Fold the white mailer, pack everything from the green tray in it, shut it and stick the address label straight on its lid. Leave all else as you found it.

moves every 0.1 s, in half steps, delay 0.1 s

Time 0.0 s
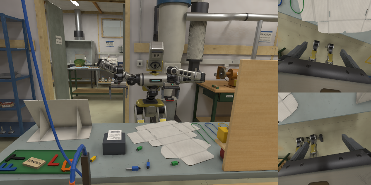C514 R462592561500600500401500484110e420532619 L561591564500600500401500485110e625552593

hold
R500494500 L500494500
R500480500e500482500 L500480500e500482500
R500464500e500464500 L500464500e500464500
R500454500e500454500 L500454500e500454500
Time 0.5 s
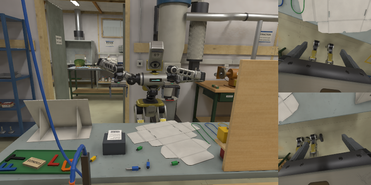C514 R462588560500600500401500484110e420531620 L561588564500600500401500485110e625551593

R500452500e502454501 L500452500e500454500
R500454500e500458500 L500454500e500456500
R500468500e498462499 L500466500e501462498
R500486500e498476499 Le501478498
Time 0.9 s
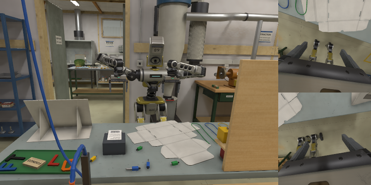C514 R462578561500600500401500484110e420521620 L561578564500600500401500485110e625541593

hold
hold
L500498500
hold
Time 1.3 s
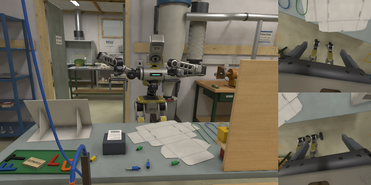C514 R462578561500600500401500484110e420518619 L561577564500600500401500485110e625538593

hold
B508500500
B523500500
B538500500
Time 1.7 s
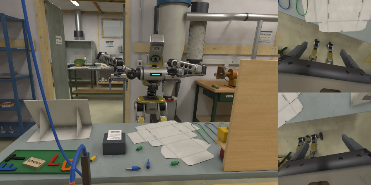C514 R462577559500600500401500484110e420518618 L562577562500600499401500485110e626538592

B545500501
B541500501
B528500500
B511500500
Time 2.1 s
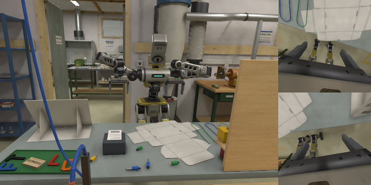C514 R465578539500600501401500484110e424518599 L565577542500600500401500484110e629538572

hold
hold
hold
hold
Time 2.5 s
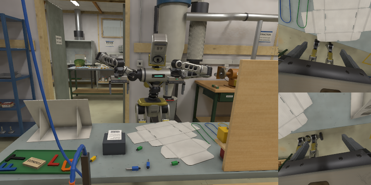C514 R465577540500600500401500484110e424518599 L565577543500600500401500485110e629538572

hold
hold
hold
Re507486504
Re515472507
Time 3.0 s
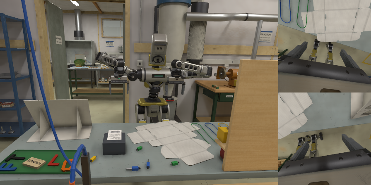C514 R465578540500600500401500484110e424517599 L565577543500600500401500485110e629538572

R503498500500502497460e516470509 L496500502500500503460
R525494489495512478460e497500510 L470498514506494518460
R546488476489524457460e476534513 L440494525514488536460
R556478469487532444479e467552514 L423488532519486545482
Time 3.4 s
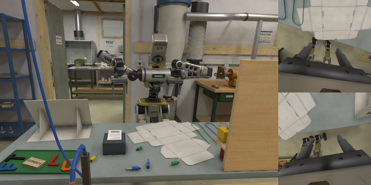C514 R469577538511599498401511490070e425514600 L560577545491600503402492482070e629539572

R555470466488532443500 L423480532521484547500
R547464466492530448500 L433474530520484541500
R538462467493528452500 L440470525519486537500
R535456464494528448500 L441464523523484538500
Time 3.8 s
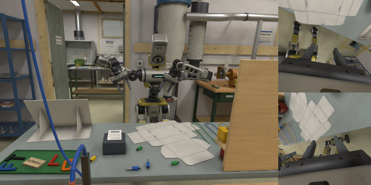C514 R481569530550585482416552512060e418528603 L543571552456589515414463466060e630547571

R532446459495532444500 L440454525528480542500
R526436454497534442500 L441446523530478542500
R519430453498534441500 L445440519530478542500
R509428452498532441500 L450434513533478541500
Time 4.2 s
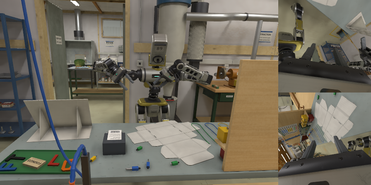C514 R486556521574557465450582528060e414539603 L531560557429567522434449444060e630553571

R499428452501532440500 L457430508534476540500
R489428451504532440500 L465426501536476538500e503520503
R480430452504530440500 L470426495539478538500e503518503
R475440455505528444500 L477432491537480534500
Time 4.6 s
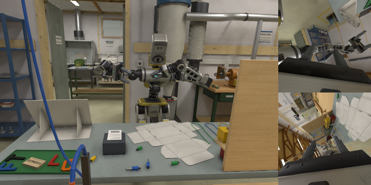C514 R484540510582522447498593536060e413550603 L522544557410537522461453421060e630558571

R471448460507524451500 L485440487534480528500
R466450460509524450500 L491436482536480528500
R457450455509526442500 L495432475541478532500
R448454453512526439500 L497432466545476533500
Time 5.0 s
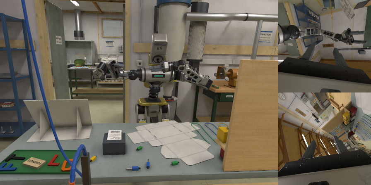C514 R477529501574495432541582539060e413557602 L520530553402510514483471406060e631561572

R445462453515524439500 L504436461547478532500
R444472455516522440500 L512442458547478532500
R439482454518522442500 L517446452547476532500
R441492455521520442500 L520454449548478530500
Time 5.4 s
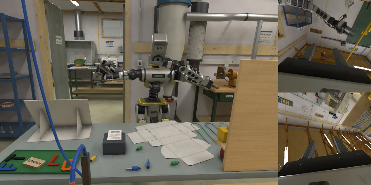C514 R464523491554476419578550537060e413559601 L522517544401485496503504400060e633561573

R444502458521520442500 L525460445549478529500
R447512458522518443500 L529470441550478527500
R451520459524516444500 L533476439550478527500
R457528458527514444500 L536486439550480527500
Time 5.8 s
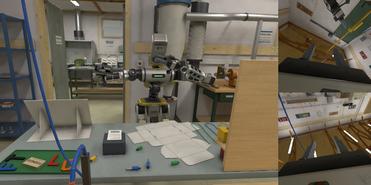C514 R454524483534472410594511532060e414559599 L527511533407472475513538408060e637556575

R463538460530514446500 L539494441550480524500
R473548464530512449500 L541506440552478523500
R482554466530510449500 L543514440553478524500
R493564465535510446500 L549528439557476525500
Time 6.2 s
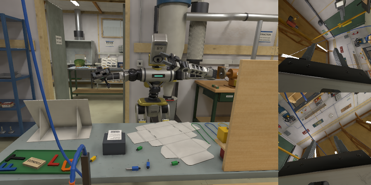C514 R447534474514485402591462519060e415559594 L537511519421470447514576436060e643541581

R503572466541510443500 L553540440561476523500
R516574472541508448500 L551546449560476522500
R525572479539506454500 L546552458556478521500
R534568484538504459500 L544558467553478518500
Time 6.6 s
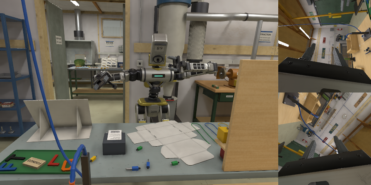C514 R449550467506511401570428497060e419562586 L548521508436486424506597477060e645531586

R545566491539502460500 L543564474554478517500
R558568500544500461500 L545576484558476515500
R570572507548500462500 L547586490564476515500
R575566514547498466500 L547588500561476512500
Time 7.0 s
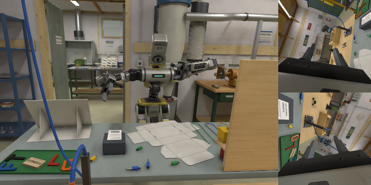C514 R459563467512536407549417474060e422564581 L556534504449510415496599514060e645525590

R574558521546498471500 L542584509556476511500
R579550530549496476500 L540588524558476509500
R588548541552494479500 L543594536560476506500e489462522
R594542553555492481500 L548594549563474503500e489466522
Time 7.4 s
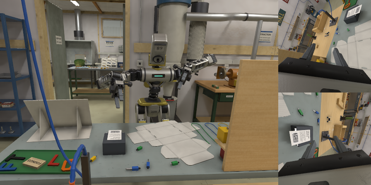C514 R476575472524563426533423445060e428566573 L566553507462543418482583552060e644517594

R590534564555492484500 L546590560564474502500
R585524573555490491500 L544586572562476498500
R579516580554488496500 L544578582562476495500
R571506586554486501500e538476464 L547568590560478491500
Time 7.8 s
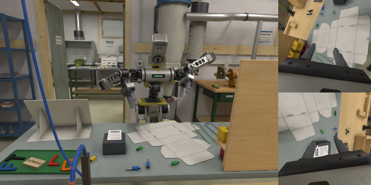C514 R496582487534584459531448420060e437565564 L576572521475576440469552579060e643513598

R558500586550486506500e538474467 L544556593557480488500
R536496557532490506500e525482479 L531534563539488491500
Re508492494 L512512523
R499502502
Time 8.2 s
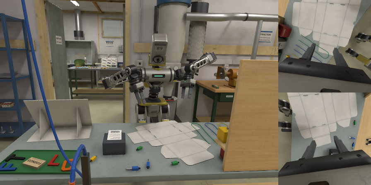C514 R506582501534593488539474412060e444561557 L584582536486593467461526589060e645513600

R498500499500500500500 L498500499
R503504500500500500490 L494504500500498500475
R530530502506500500500 L468526510494498498500
R560564504513500498500 L438554521487500494500
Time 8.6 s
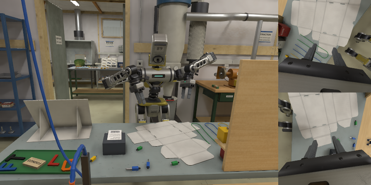C514 R507583501534593488539474412050e444561557 L583583536487593466460527588037e645513599

R577582505517500496500 L421570525481502492500e440494444
R579582506517498496500 L418570525480502493500
R579580506515498497500 L419568528481500494500
R577580505515500497500 L419568528481500494500
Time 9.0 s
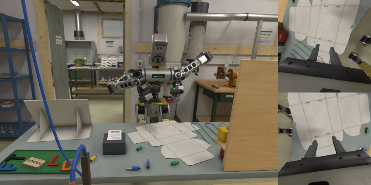C514 R525602503536593501540486409050e456570552 L564599542493588453464542583035e627512584

R576580507515500497500 L417568527481500494500
R577580505515498497500 L421564525483500496500
R579580506515498497500 L449540517488500498500
R576576507515500497500
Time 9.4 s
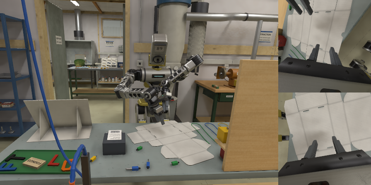C514 R540617504538592512540495409050e467575550 L549612547495582443466552578035e608518573

R549548505510500498500 L500500500
R517518501
hold
hold
